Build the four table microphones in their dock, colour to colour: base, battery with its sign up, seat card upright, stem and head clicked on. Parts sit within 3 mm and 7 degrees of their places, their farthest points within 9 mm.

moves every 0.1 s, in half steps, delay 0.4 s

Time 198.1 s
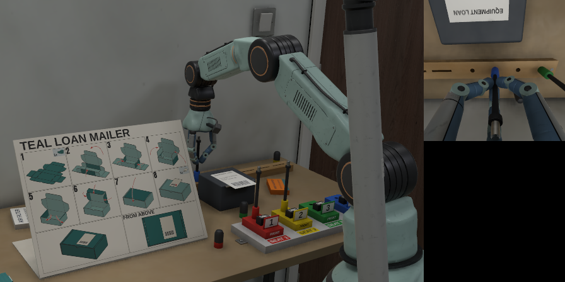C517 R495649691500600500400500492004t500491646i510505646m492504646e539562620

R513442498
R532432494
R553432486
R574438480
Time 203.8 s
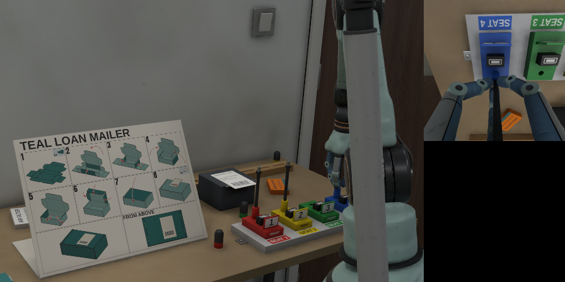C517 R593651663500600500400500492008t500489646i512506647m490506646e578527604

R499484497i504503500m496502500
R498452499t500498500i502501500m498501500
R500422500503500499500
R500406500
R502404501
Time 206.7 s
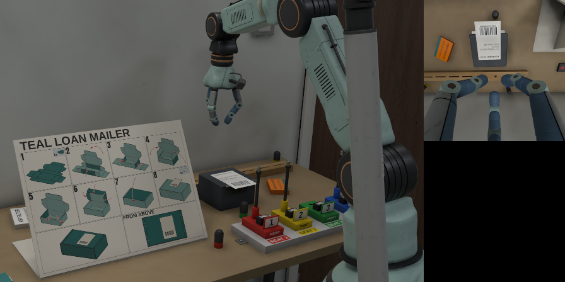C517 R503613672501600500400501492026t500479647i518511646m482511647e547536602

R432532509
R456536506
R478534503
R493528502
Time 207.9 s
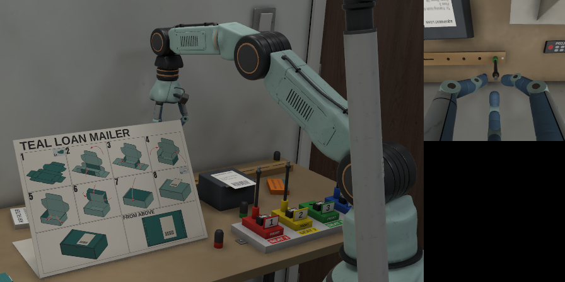C517 R473625676500600500400500492026t500479647i518511646m482511647e531559611

R501544498
R500554500
R500560500
R500560500
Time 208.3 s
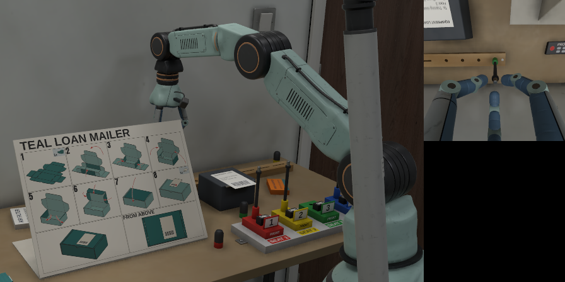C517 R473630675500600500400500492026t500479647i518511646m482511647e531559611

R500552500
R500540500m500499500
R500524500t500504499i496498499m505497498
R500514500t500502500i498499500m501499500
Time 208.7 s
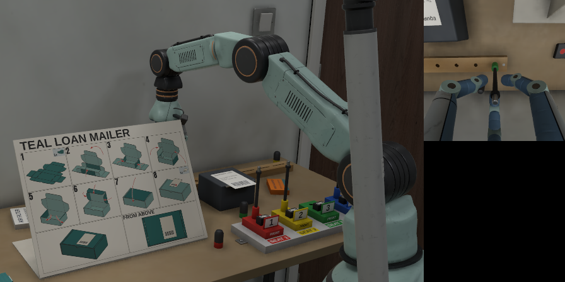C517 R473643675500600500400500492026t500479647i518511646m482511647e529561612

Rt500503499i497498499m504498499
Rt500499501i500500501m499501501
Rt500504501i497498501m503498501
Rm503498501
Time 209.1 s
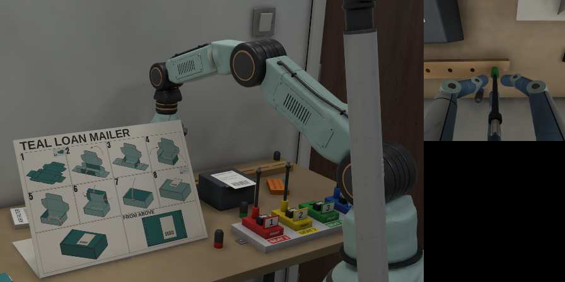C517 R473649675500600500400500492022t500481646i517510646m484509646e529563613

Rt500506500i496497500m504497500
Rt500506500i495497500m505497500
Rt500506500i495497500m505497500
Rt500506500i495497500m505497500
Ri499499499m501500499
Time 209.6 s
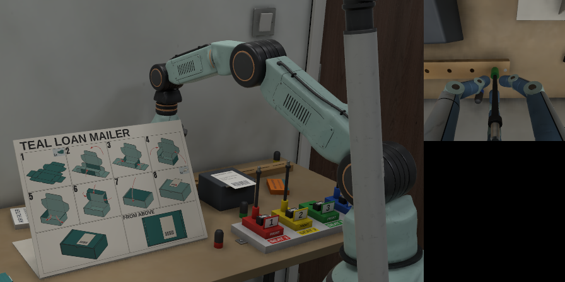C517 R473649675500600500400500492016t500484647i514508647m486508647e529564613

Rt500504497i495497496m506497496
Rt500507495i490495494m510494494
Rt500509494i487493492m513492492
R500498500i488493493m512493493
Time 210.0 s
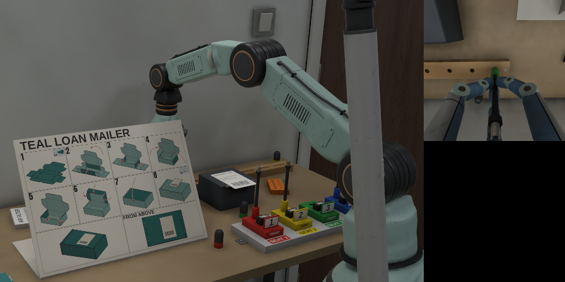C517 R473649675500600500400500492005t500491648i510506648m490505648e529563613

R500486500t500508496
R501472498
R505456497
R512444496
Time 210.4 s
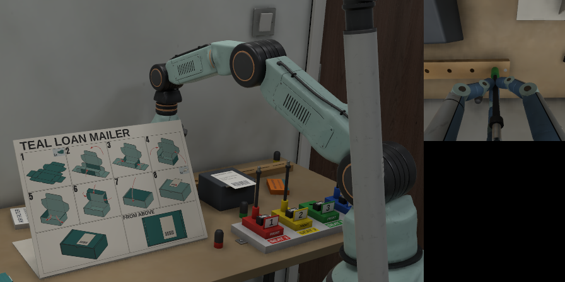C517 R473649675500600500400500492003t500492646i509505646m491505647e529564613

R533438490
R554438482
R576444474
R592452471
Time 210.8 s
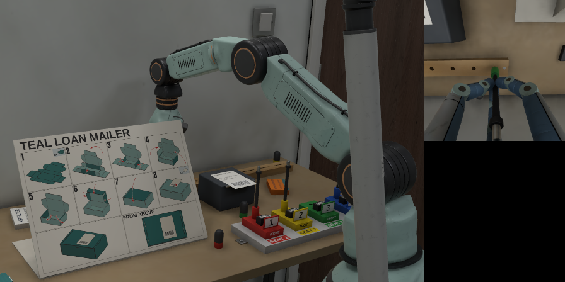C517 R473642675500600500400500492003t500492646i509505646m491505647e530559611

R596462471
R600472472
R606482474
R606488474498500499500
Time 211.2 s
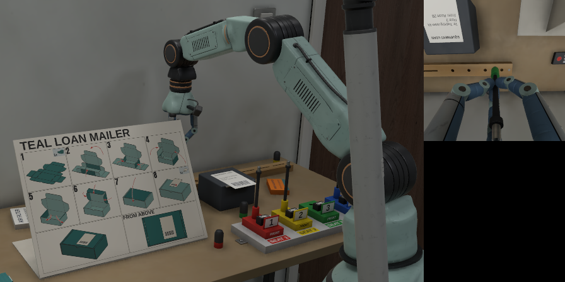C517 R487629670499600501400499492003t500492646i509505646m491505647e541542603

R606494474
R606498474
R605500476i488495494m512494493
R607502474
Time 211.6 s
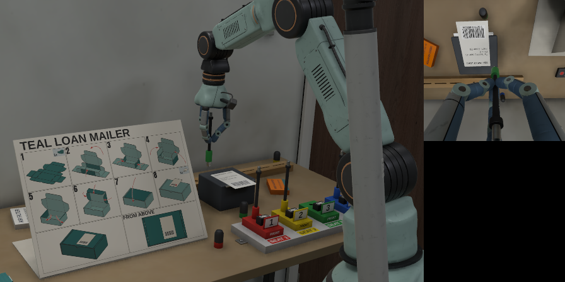C517 R509624664499600501400499492003t500492646i509505646m491505647e553529594

R606506474
R605508476498500499500
R605512476
R601516474
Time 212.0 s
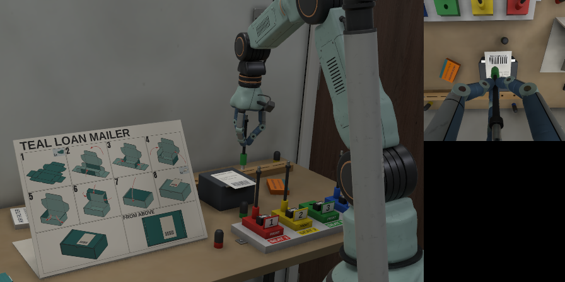C517 R533624658499600500400499492003t500492646i509505646m491505647e563521586

R596524477
R585530478
R564536483
R539538490
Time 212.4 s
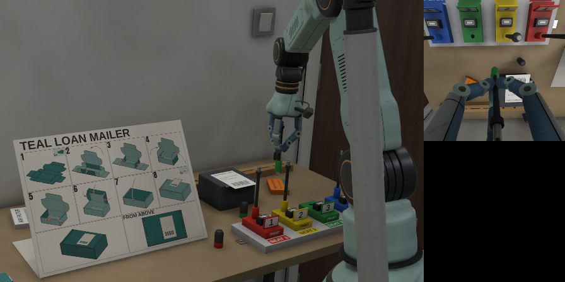C517 R556626653498600500400498492003t500492646i509506646m491505647e569518580

R518538496
R506534500
R500520500i488494493m513495493
hold
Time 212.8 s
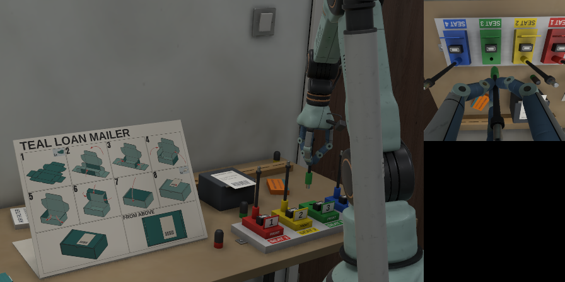C517 R572633649498600500400498492003t500492646i509506646m491505647e572518581

hold
hold
R500502500499500502500
R500506500501500504500
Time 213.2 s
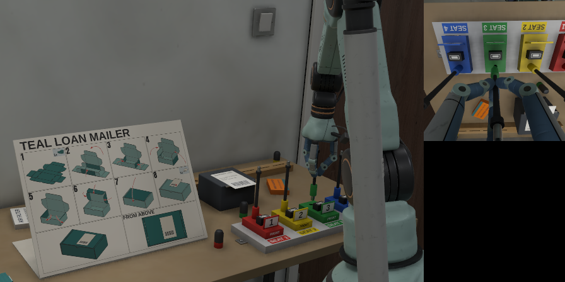C517 R574639648499600499400499492003t500492646i509506646m491505647e572519584

R502508501
R500510500501500503500
R500510500
R500510500
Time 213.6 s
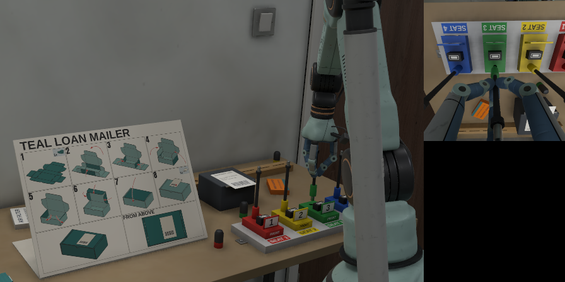C517 R574640648498600499400498492003t500492646i509505646m491505647e572519585

R500510500
R500510500
R500506500
hold
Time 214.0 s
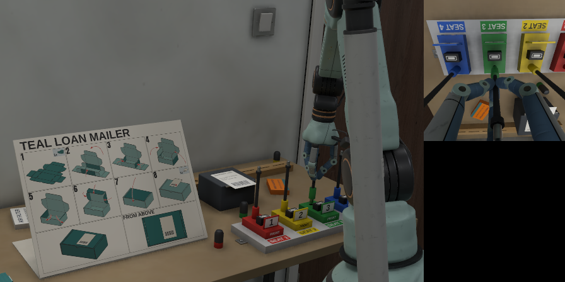C517 R574641648497600500400497492003t500492646i509505646m491505647e572519586

hold
R500506500
R500514500t500505497i491496495m510496495
R500520500t500502499i497499498m503499498
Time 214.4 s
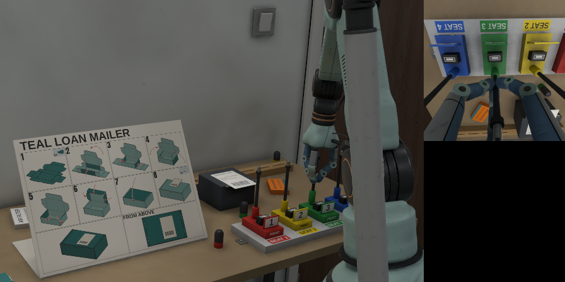C517 R574643648497600500400497492003t500492646i509505646m491505647e572520587

R498522499t500499500i501501500m499501500
R499526497499500497500t500497500i503501500m497502500
R500530500i502501500m498501500
R500526500499500497500t500498500
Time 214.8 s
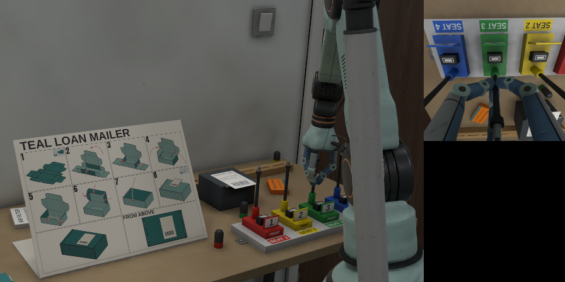C517 R574646648497600500400497492004t500492646i510506646m491505647e572520589

R500522500t500498500i499500500
R500520500501500498500
R501526498
R499532497
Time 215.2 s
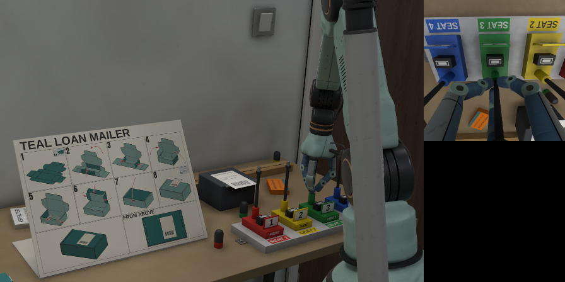C517 R574651648498600499400498492009t500489646i512507646m489507647e571522593

R499536497
hold
Ri499499500
hold
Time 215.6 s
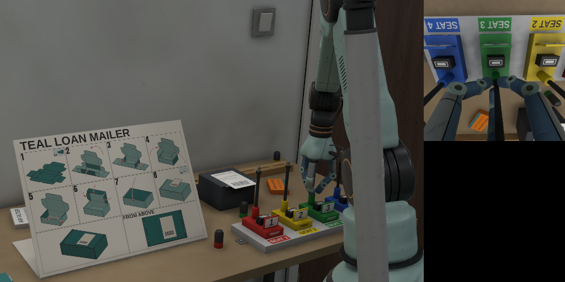C517 R574651649498600500400498492010t500488646i512507647m489507647e571523593

hold
R501524498t500491501i506504500m493504500
R501512496i508505499
R501500498t500493500i507504500
R499482497i503502500
R498452499
R500424500
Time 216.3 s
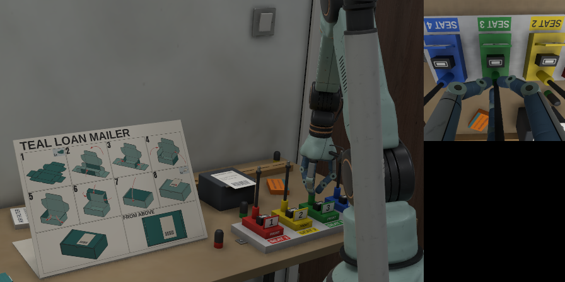C517 R574651649498600500400498492017t500483647i514508647m486508646e571522593

R502406501
R501400503
R497410501
R496422501500502500500t500496500i503502500m496502500
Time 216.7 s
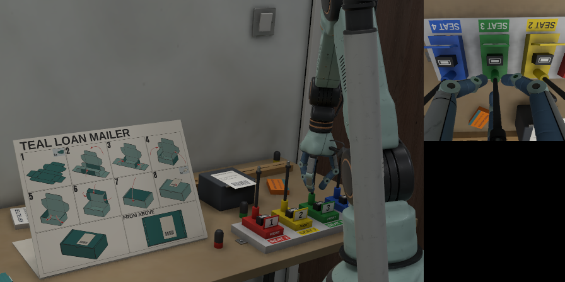C517 R574646648499600500400499492026t500479646i519511646m482510647e571521589

R487444500500508500500
R473464499500512500500
R450484498502524501500m499501500
R430498496504538501500
